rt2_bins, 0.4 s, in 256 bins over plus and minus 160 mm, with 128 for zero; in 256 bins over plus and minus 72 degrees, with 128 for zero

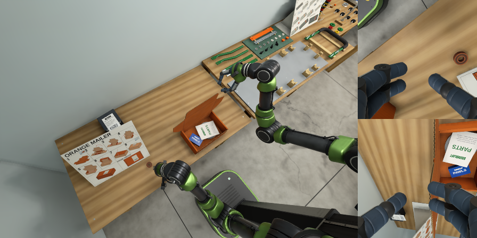R 645 -126 1176, 23 33 -91, -97 4 -23, 26, tips 0 -22 145, 12 21 146, -12 21 146. L 484 346 974, 9 -11 -99, 67 74 -2, 26, tips 0 22 145, 12 -21 146, -12 -21 147. Base. Camera 377 388 1885, 31 -27 -91, -58 -82 5

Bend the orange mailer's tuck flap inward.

0 117 201 120 104 121 125 202 128 128 128 128 128 128 128 128 128 182 69 157 114 93 96 202 128 128 128 128 128 128 128 128 128 128 128 128
